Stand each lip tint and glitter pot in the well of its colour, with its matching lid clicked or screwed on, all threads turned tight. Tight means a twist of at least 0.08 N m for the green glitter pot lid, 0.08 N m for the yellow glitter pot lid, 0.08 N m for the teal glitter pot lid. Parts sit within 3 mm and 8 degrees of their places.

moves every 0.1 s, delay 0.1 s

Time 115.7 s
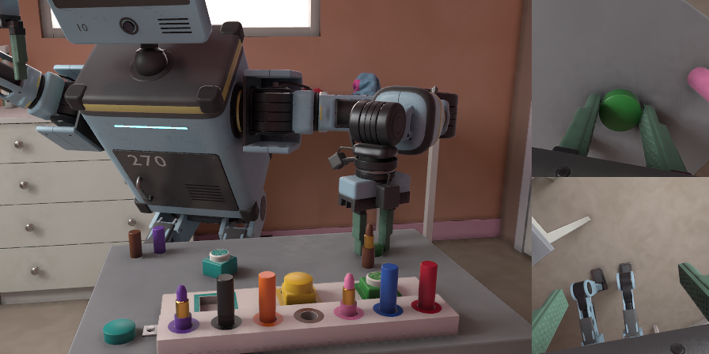C514 R382515476499600500403499525110e328496518 L545586455500600500590500544038e587537520

L500500500500500500490
L500500500500500500490
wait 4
L500491500
L500479500
L499465499500498500500
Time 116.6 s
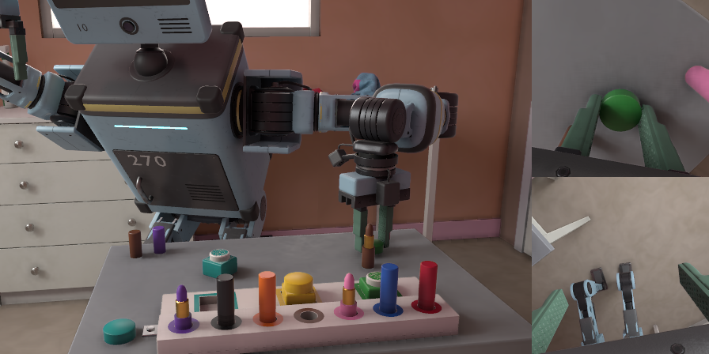C514 R382515476499600500403499525110e328496518 L545582455500600500590500544037e586537520

L499456495500494500500
L498460483500478500500
L495470470500461500500
L494483462501452500500
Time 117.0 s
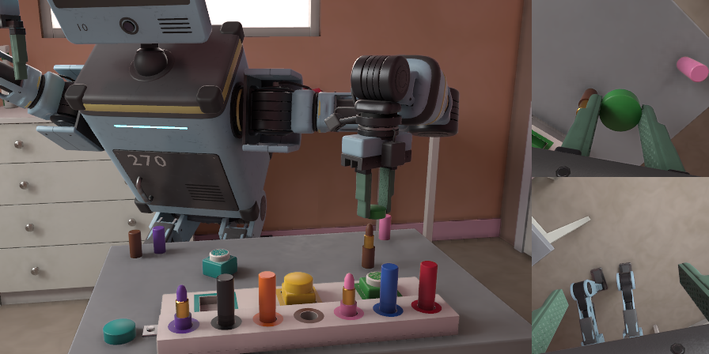C514 R382515476499600500403499525110e328496518 L544565448499600500572501570037e584534510

L494494460500449500500e486491464
Re499498502 L494501460500448499500e486490469
L493505460499448499500e485491471
L494508459499447499500e484494471
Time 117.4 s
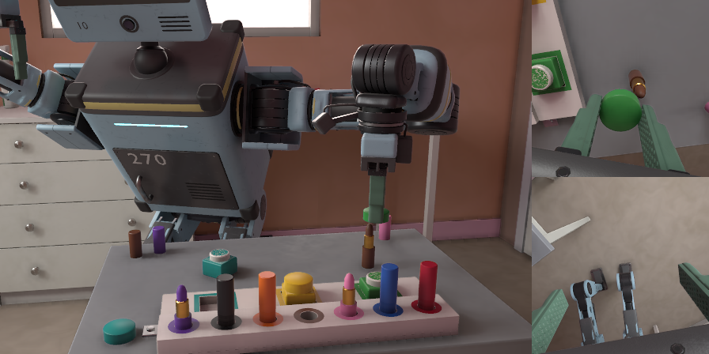C514 R382515476499600500403499525110e328495518 L541564431500600500505500600037e578531496

L493511460500447500500
L494514462500450500500
L494517465499453500500
L496517474499465500500
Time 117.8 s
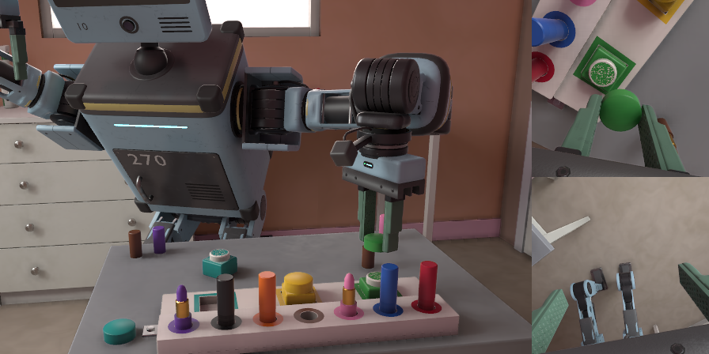C514 R382515476499600500403499525110e328495518 L538570415499600501435499576037e570530484

L498515485499480500500
L500509494500492500500
L500503499500498500500
hold
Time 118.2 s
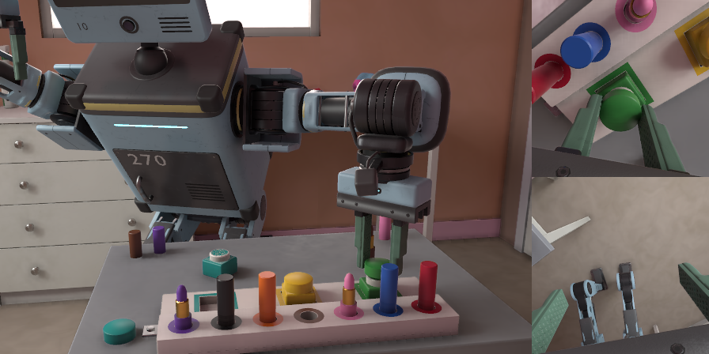C514 R382515476499600500403499525110e328495518 L538574411499600500422499563037e568531481

hold
hold
L500502500
L499505500
L499506500
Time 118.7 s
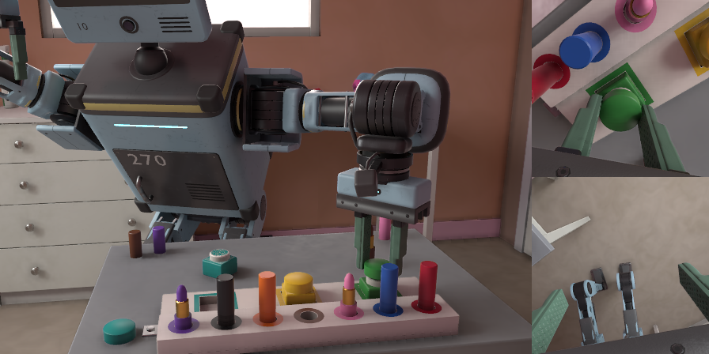C514 R382515476499600500403499525110e328495518 L538575411499600500422499563037e568531481

L500506500500502500500
L500503500500514500500
L500503500500529500500
L500503500500543500500e500498500
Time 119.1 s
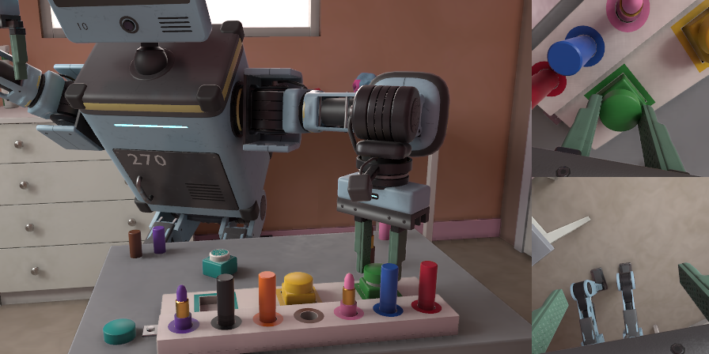C514 R382515476499600500403499525110e328495518 L538576411499600500437500578037e568532481

L500503500500551500500
L500503500500556500500
L500503500500556500500
L500503500500556500500
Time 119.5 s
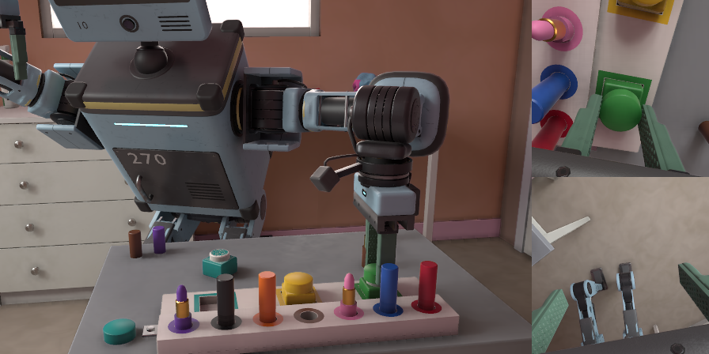C514 R382515476499600500403499525110e327495519 L538576411499600500510500600037e568532481

L500503500500556500500e501499501
L500502500500556500500
L500502500500557500500
L500502500500557500500
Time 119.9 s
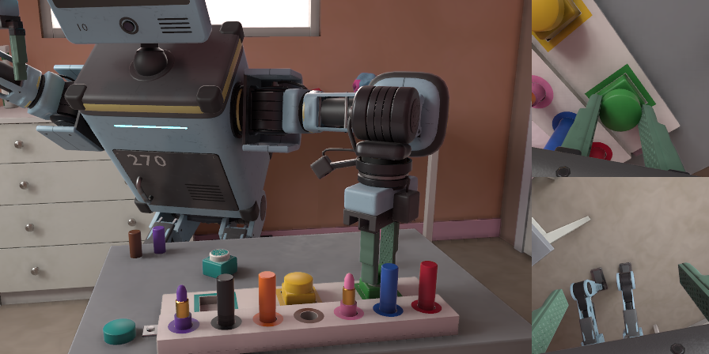C514 R382515476499600500403499525110e328496518 L538577411500600500573500568037e568531481

L500502500500557500500
L500502500500556500500e500498500
L500502500500556500500
L500502500500557500500
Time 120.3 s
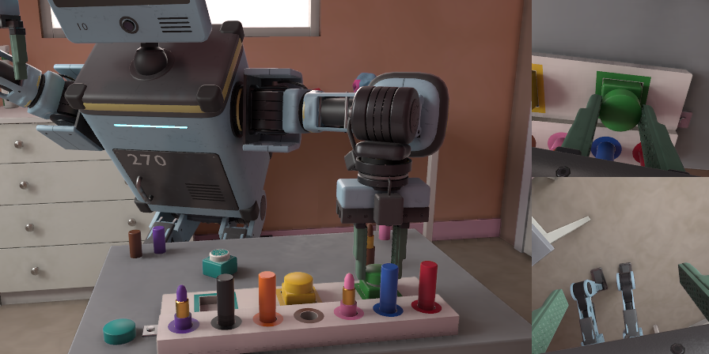C514 R382515476499600500403499525110e328495518 L538577411500600500598500482037e568531481

L500502500500556500500
L500502500500555500500
L500502500500556500500
L500502500500556500500e501498501
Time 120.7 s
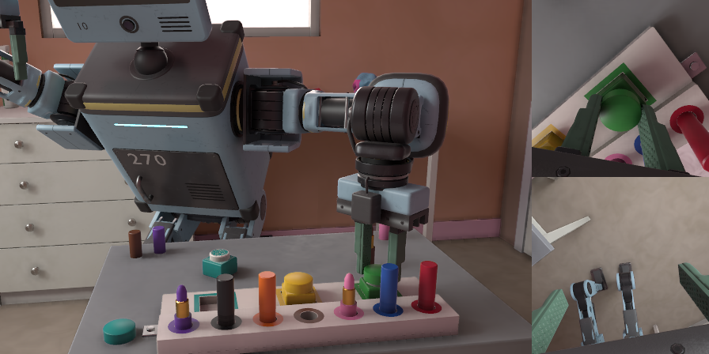C514 R382515476499600500403499525110e328495518 L538577411500600500562500422037e568532481

L500502500501556500500
L500502500501556500500
L500502500500556500500
L500502500500556500500
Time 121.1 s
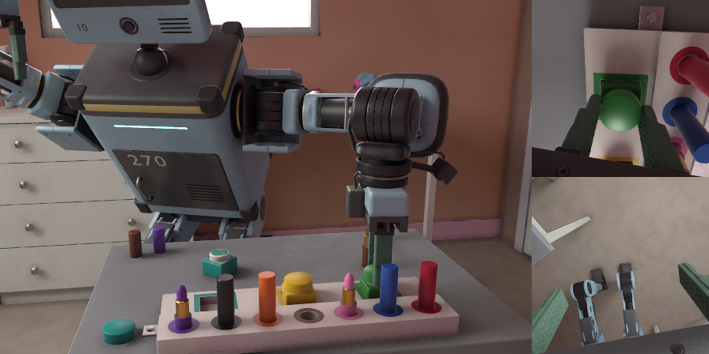C514 R382515476499600500403499525110e328495518 L538577411500600500475500403037e568532481

L500502500500556500500e500498500
L500502500500556500500
L500502500500557500500
L500502500501556500500
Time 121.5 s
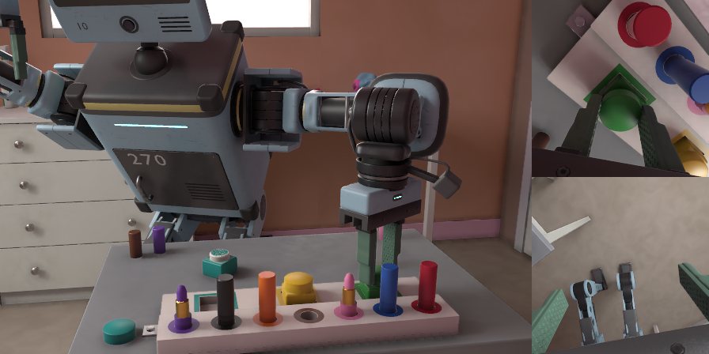C514 R382515476499600500403499525110e328495518 L538577411499600500412499453037e568532482

L500502500500554500500
L500502500500548500500
L500501500500538500500e500498500
L500501500500521500500
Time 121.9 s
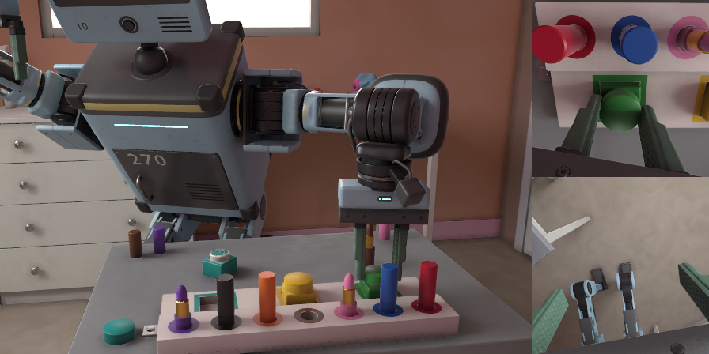C514 R382515476499600500403499525110e328495518 L538577411499600500402499520037e568532481

L500501500500507500500
hold
hold
L500501500500500500510
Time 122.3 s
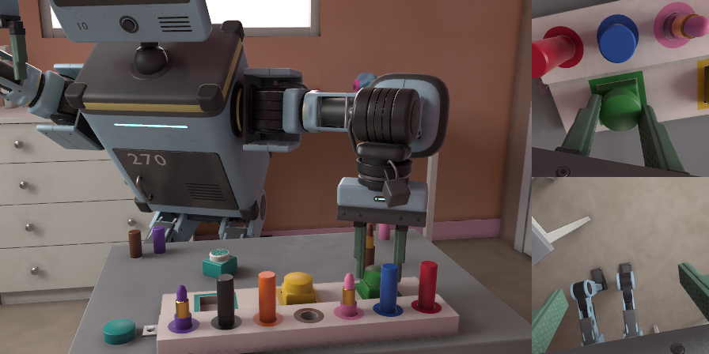C514 R382515476499600500403499525110e328495518 L538577411499600500404499527037e568532481

L500500500500498500500
L500500500500484500500
L500499500500468500500
L500500500500454500500
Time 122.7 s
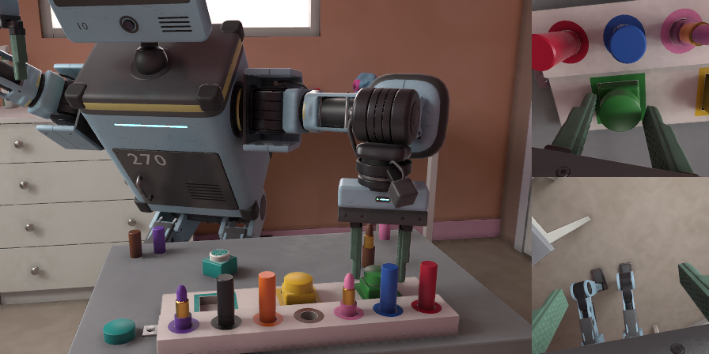C514 R382515476499600500403499525110e328495518 L538577411499600500401499511047e568532481

L500500500500446500500
L500500500500442500500e500497500
L500500500500441500500
L500499500500441500500
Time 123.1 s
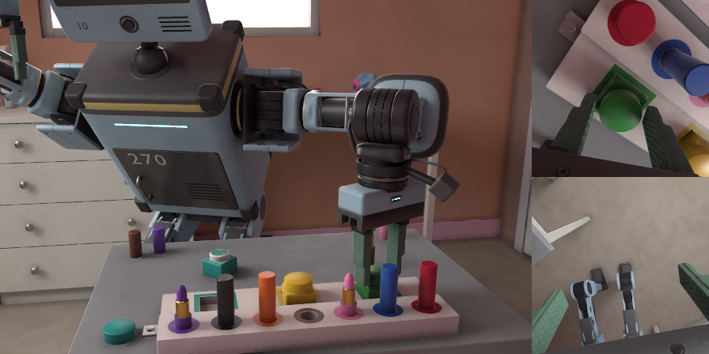C514 R382515476499600500403499525110e328495518 L538577411500600500423500437047e568532482

L500500500500441500500
L500500500500441500500
L500500500500440500500e500498500
L500500500500440500500
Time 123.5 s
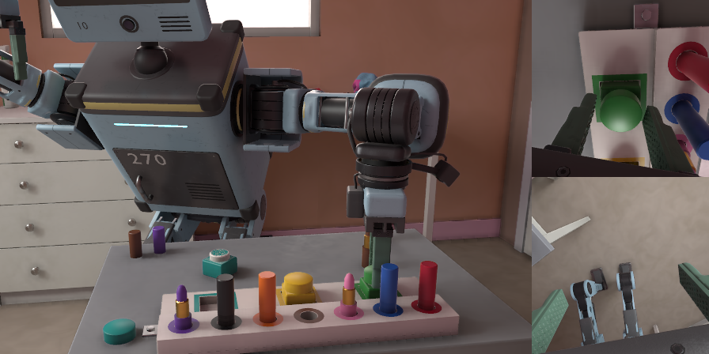C514 R382515476499600500403499525110e327495518 L538577411500600500499500400047e568532481

L500500500500441500500
L500501500500441500500
L500500500500441500500
L500500500500441500500e500497500
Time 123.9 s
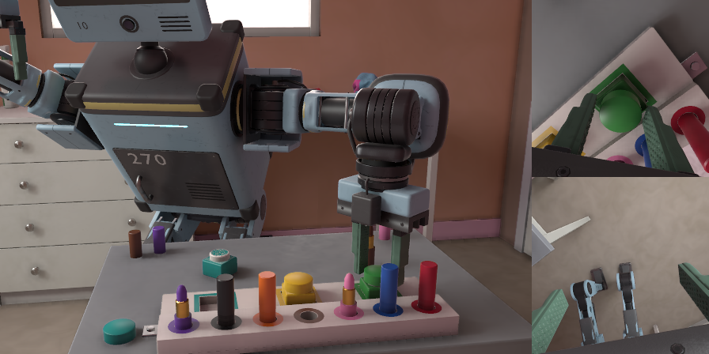C514 R382515476499600500403499525110e327495518 L538577411500600500583500444047e568532481

L500500500500441500500
L500500500500441500500
L500500500500441500500
L500500500500441500500
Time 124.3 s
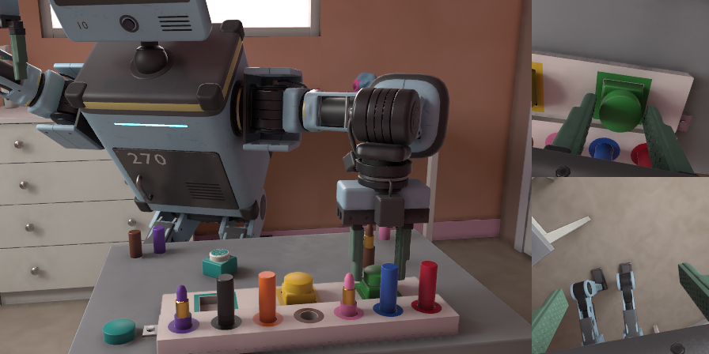C514 R382515476499600500403499525110e327495519 L538577411499600500598501517047e568532481

L500500500500441500500e501497501
L500500500500440500500
L500499500500440500500
L500500500500440500500
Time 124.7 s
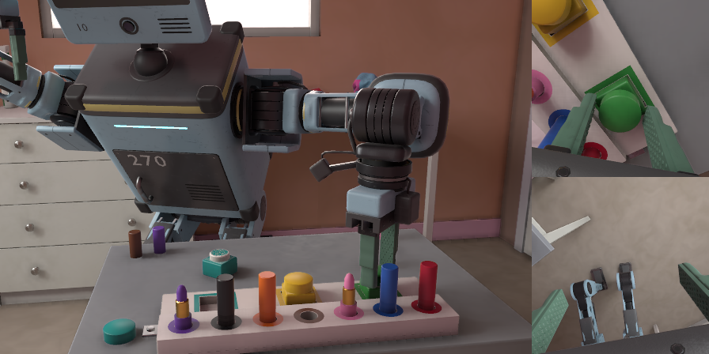C514 R382515476499600500403499525110e328495518 L538577411499600500540501592047e568532482

L500500500500441500500
L500500500501441500500e499498499
L500500500501443500500
L499500500500449500500
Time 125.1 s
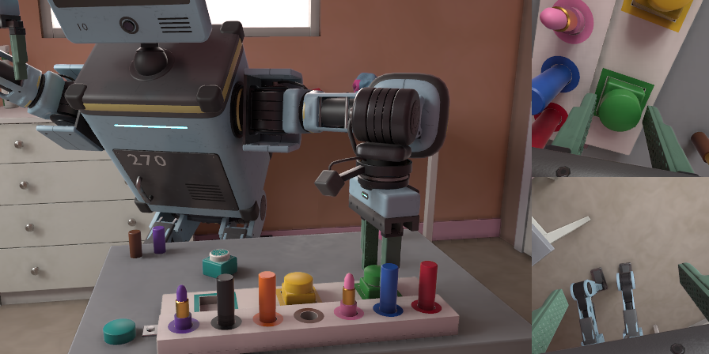C514 R382515476499600500403499525110e328495518 L538577411499600500456500590047e568531481

L499501500500459500460
L500500500500476500460
L500500500500492500460
L500500500500499500490
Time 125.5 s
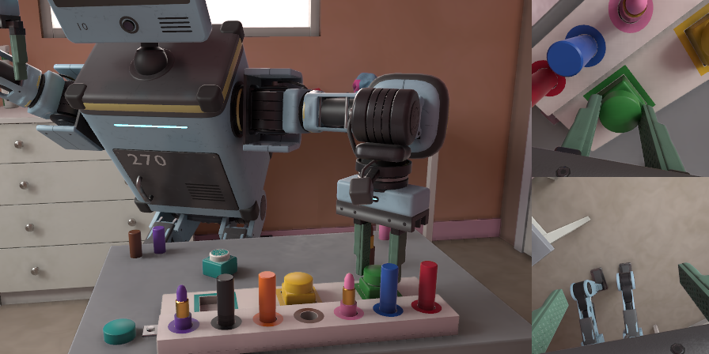C514 R382515476499600500403499525110e328495518 L537577411500600500425500566037e568532481

L500500500500500500490
L500500500500500500490
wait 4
L500501500500516500500
L499501500500533500500
L499502500500547500500e500498500
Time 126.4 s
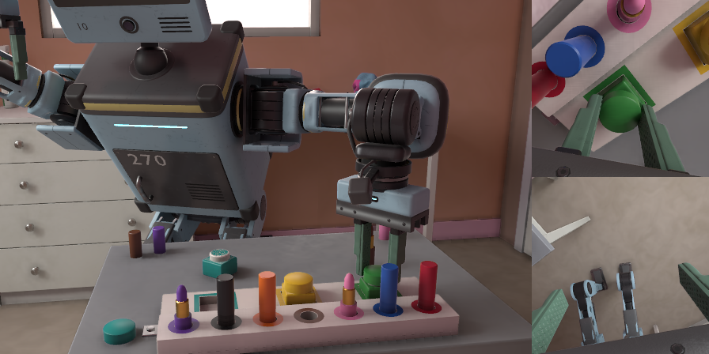C514 R382515476499600500403499525110e328495518 L537577411499600500437500577037e568532481

L500502500500555500500
L500502500500558500500
L500502500500559500500
L500502500500559500500
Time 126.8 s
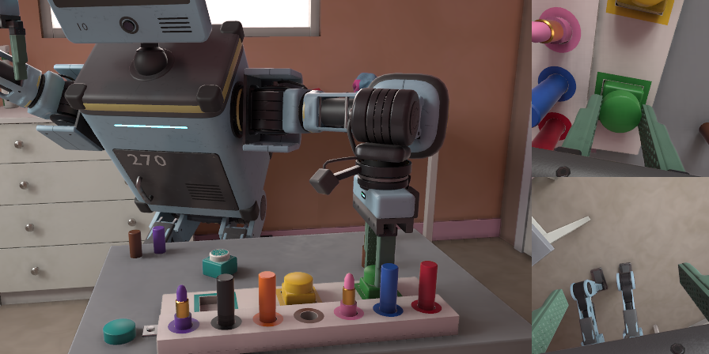C514 R382515476499600500403499525110e328495518 L537577411500600500512500599037e568532481

L500502500500559500500e500498500
L500502500500559500500
L500502500500559500500
L500502500500559500500
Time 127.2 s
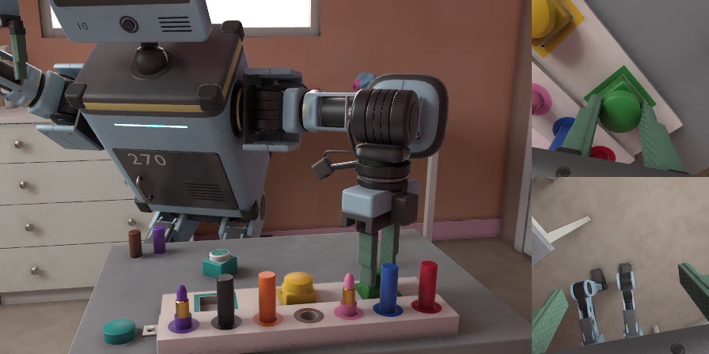C514 R382515476499600500403499525110e328495518 L538577411500600500577500563037e568532481

L500502500500560500500
L500502500500560500500e501498501
L500502500500560500500
L500502499500559500500
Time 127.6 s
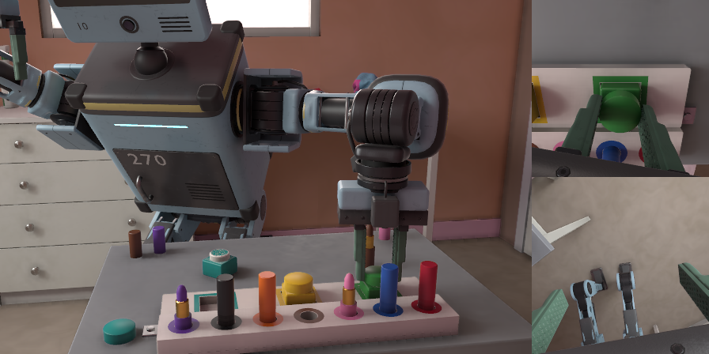C514 R382515476499600500403499525110e328495518 L538578411500600500596500471037e568532482

L500502499500559501500
L500502499500560501500
L500502499500560500500e500499500
L499502499500559500500
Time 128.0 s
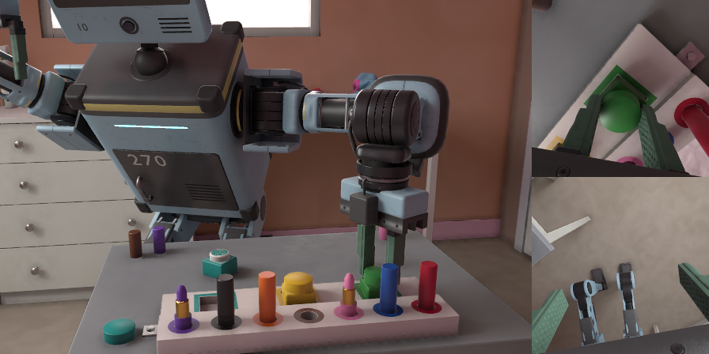C514 R382515476499600500403499525110e328495518 L538578411500600500538500407037e568532482

L499502499500559500500
L499502500501560500500
L499502500501559500500
L499502499500560500500e500498500
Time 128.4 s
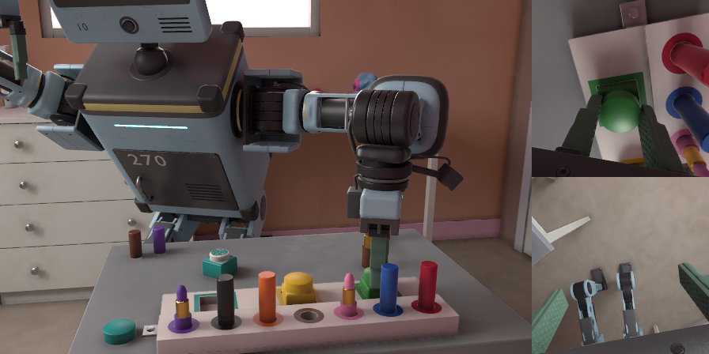C514 R382515476499600500403499525110e328495518 L538578411500600500454500411037e568533481

L500502499500560500500
L500502499500559500500
L499502500500558500500
L499502500500551500500
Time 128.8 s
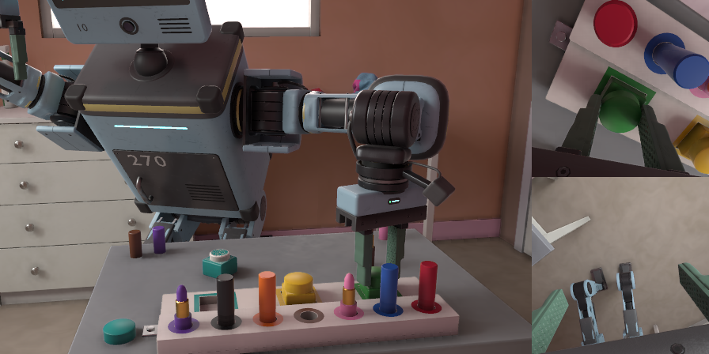C514 R382515476499600500403499525110e328495518 L538578411500600500405499468037e568532481

L499501500500541500500
L499501500500523500500
L500501500500508500500
hold
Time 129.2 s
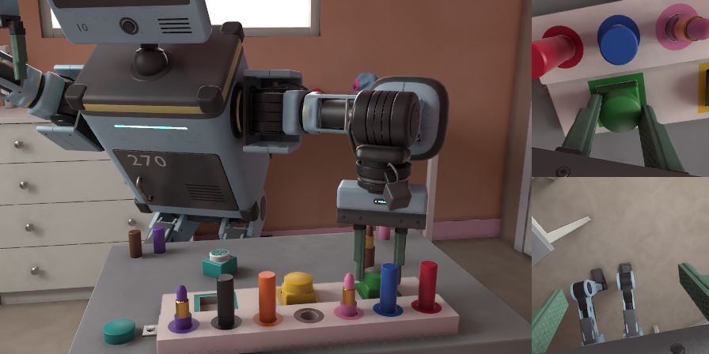C514 R382515476499600500403499525110e328495518 L538578411499600500404500526037e568533481

hold
L500500500500500500510
L500500500500498500500
L500500500500488500500e500496500
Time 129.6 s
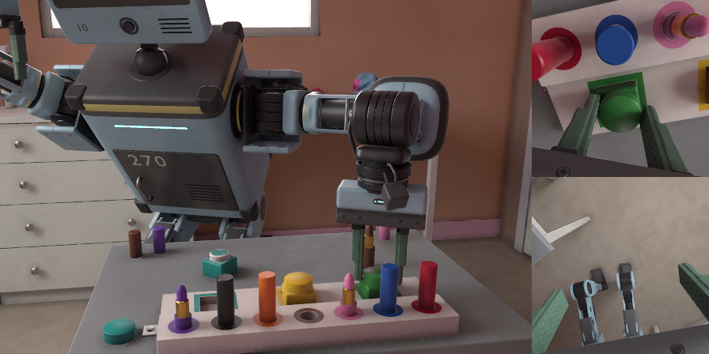C514 R382515476499600500403499525110e328495518 L537578411499600500404499528046e568533481

L500499500500475500500
L500499500500462500500
L500500500500454500500
L500500500500450500500
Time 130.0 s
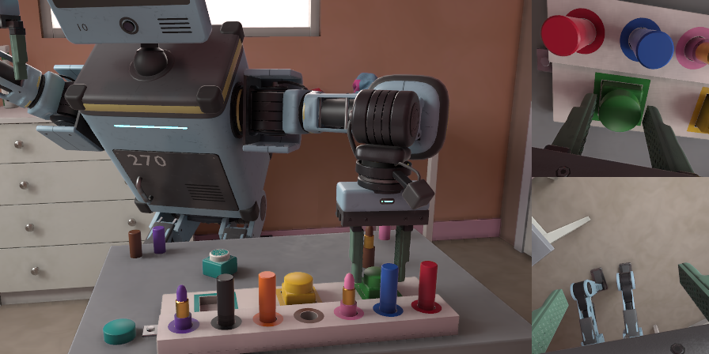C514 R382515476499600500403499525110e328495518 L538578411499600500403499476047e568532481

L500500500500450500500
L500500500500450500500e500497500
L500500500500451500500
L500500500500458500500
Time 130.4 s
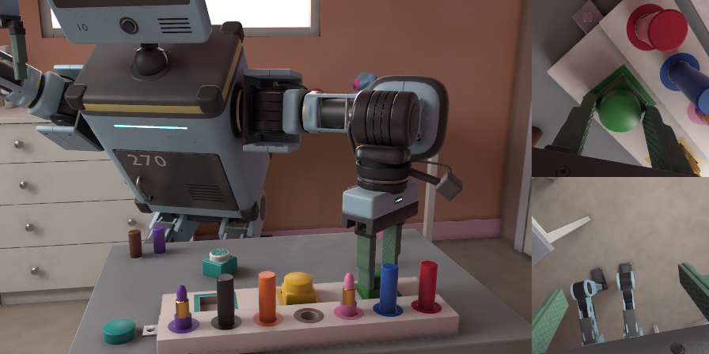C514 R382515476499600500403499525110e328495518 L538578411500600500444500417047e568532481

L500501501500467500460
L500500500500482500460
L500500500500494500460
hold
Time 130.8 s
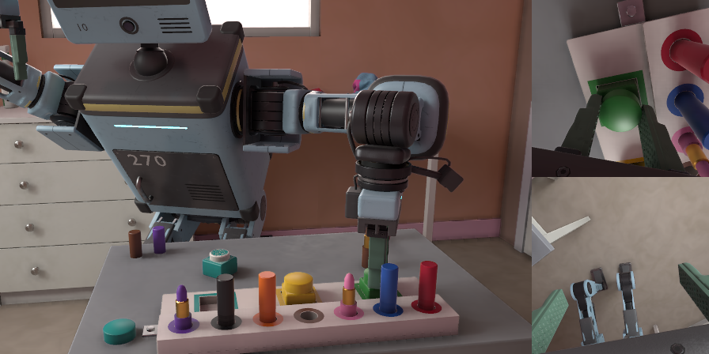C514 R382515476499600500403499525110e328495518 L538578411500600500472500404037e568532481

hold
hold
L500500500500512500500
L499501500500524500500
L500501500500536500500
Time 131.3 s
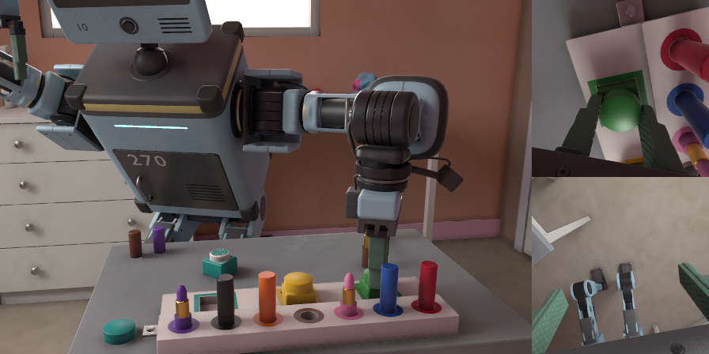C514 R382515476499600500403499525110e328495518 L538578411500600500461500408037e568532481

L500501500500544500500
L500501500500547500500e500498500
L500501500500546500500
L499501500500539500500
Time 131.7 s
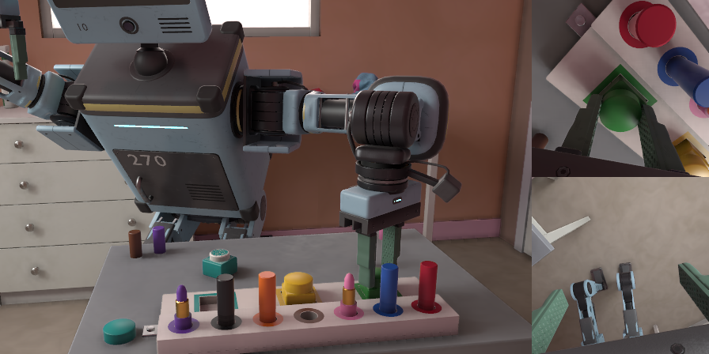C514 R382515476499600500403499525110e328495518 L538578411500600500419500442037e568532482

L499501500500530500500
L499501500500518500500
hold
hold
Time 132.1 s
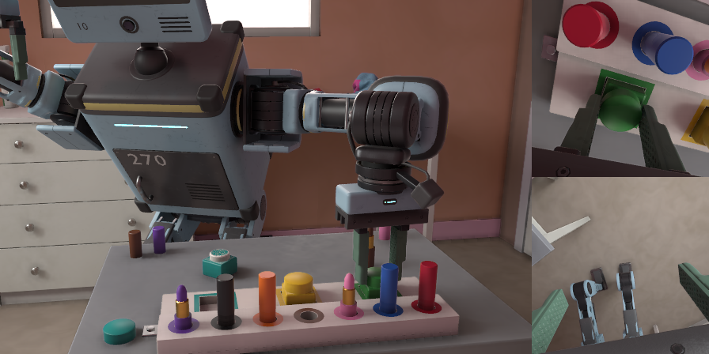C514 R382515476499600500403499525110e328495518 L538578411500600500402500482038e568533482

hold
L499500499500502500513
hold
hold
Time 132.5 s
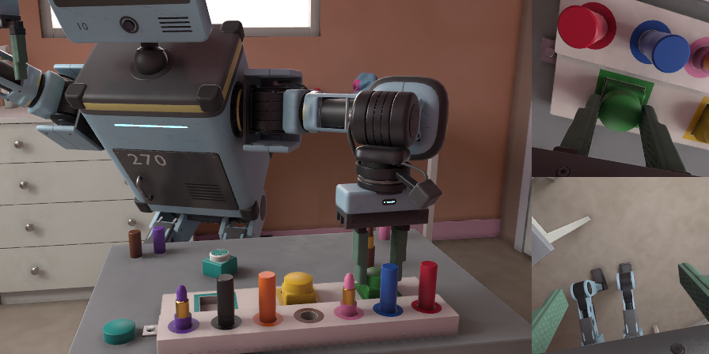C514 R382515476499600500403499525110e328495518 L537578411500600500401500483050e568533481

hold
L501496501
L501491501
L502484507
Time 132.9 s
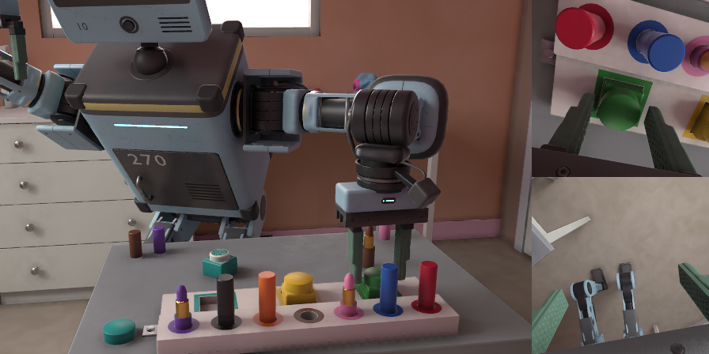C514 R382515476499600500403499525110e328495518 L538576411500600500401500484050e568532482

L505477519500498500500
L508476531500497500500
L511481541500497500500
L513488547501496500482
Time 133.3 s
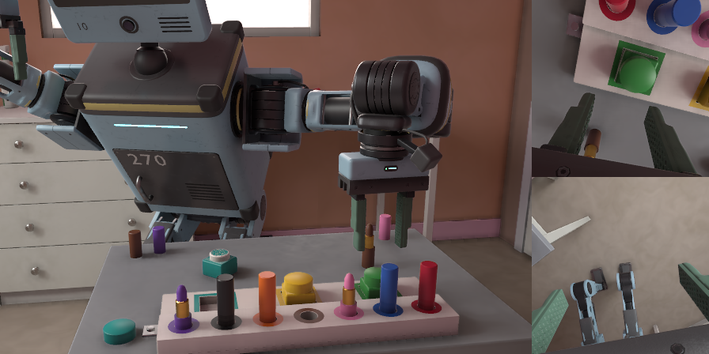C514 R382515476499600500403499525110e328495518 L540568421500600499402500481050e572531487

L513492549501496500500
L513496551501496501500
L513499550500496501500
L514502550501496500500
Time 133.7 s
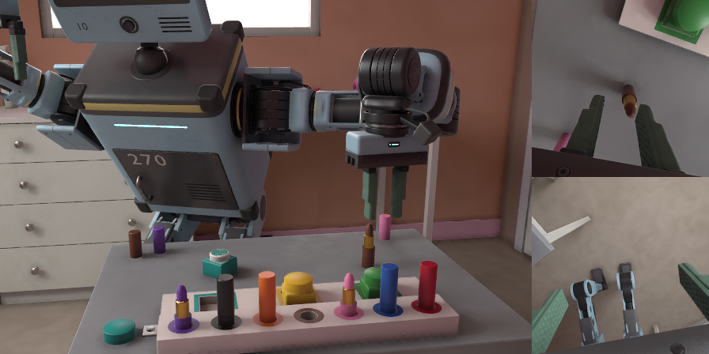C514 R382515476499600500403499525110e328495518 L546565444500600499403499475032e583534508

L514505551501495500500e513511546
L513509549501495500500e511513548
L512513547501496500500e507510551
L510515538e504500547
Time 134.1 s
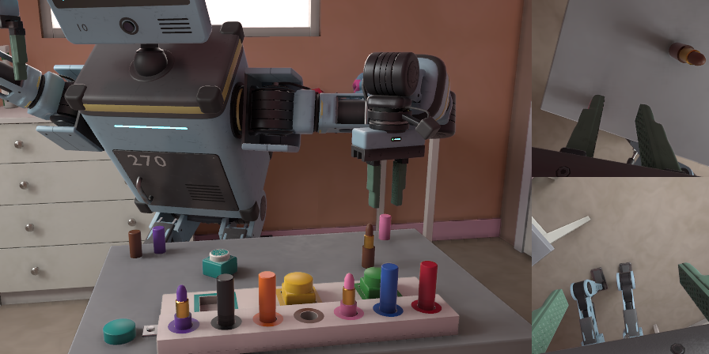C514 R382515476499600500403499525110e328495518 L552568465500600499405500469032e588538529

L507517526501498500500e501496534
L503513512
L501507504
hold
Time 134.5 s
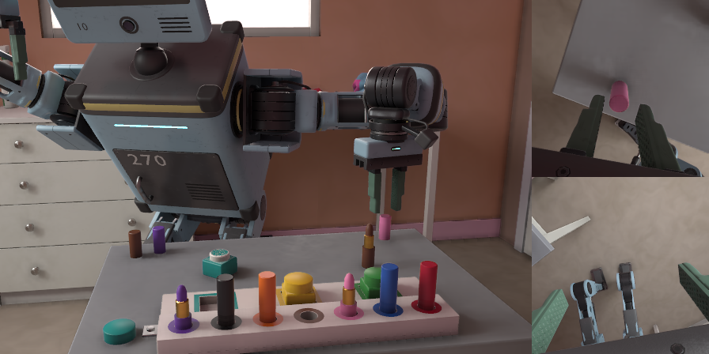C514 R382515476499600500403499525110e328495518 L554574472500600500406500467032e588537539

hold
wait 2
L500510500
L500519500
L500522500
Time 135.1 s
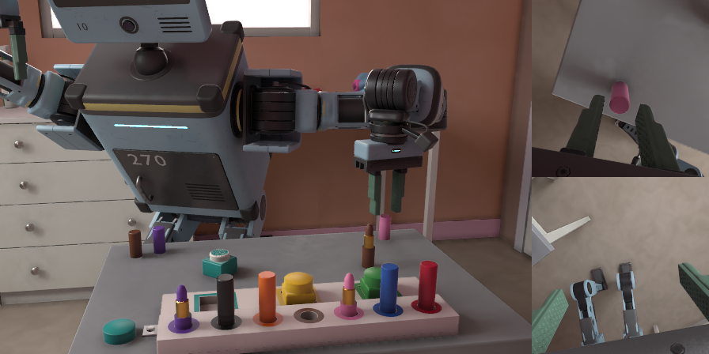C514 R382515476499600500403499525110e328495518 L554577472500600500406500467032e588537540

L500519500
L500511500
hold
hold
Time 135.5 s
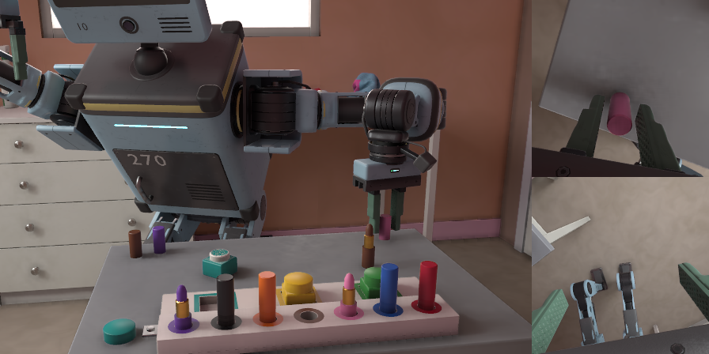C514 R382515476499600500403499525110e328495518 L554583472500600500406500467032e588536541

L501500500499500500468
hold
hold
hold
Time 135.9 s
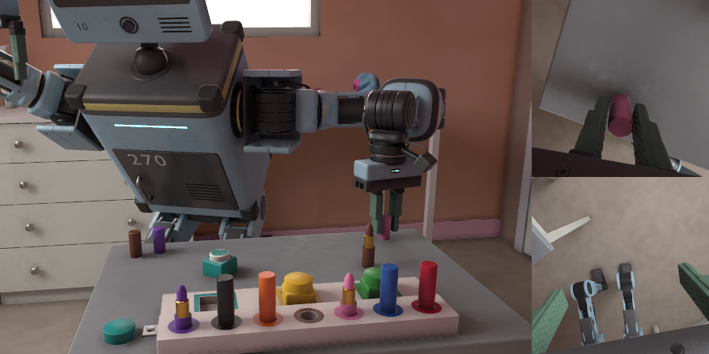C514 R382515476499600500403499525110e328495518 L554583472500600499406500467019e588537541

hold
hold
L499488499
L498477496500499500500
L493469483501497500500
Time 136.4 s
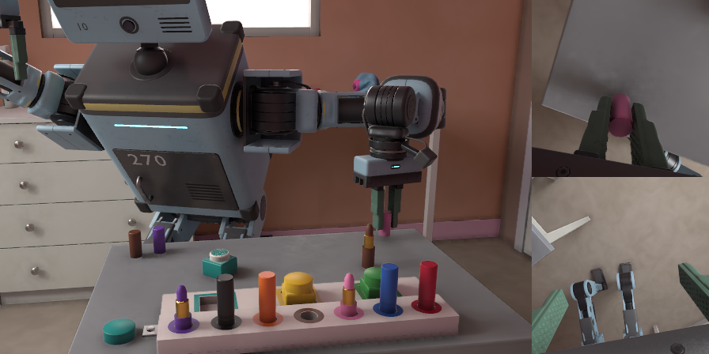C514 R382515476499600500403499525110e328495518 L554578471500600499406500466019e588536540

L488467468501494500500
L484470456500492500500
L483477452500491500500
L481482450500490500500
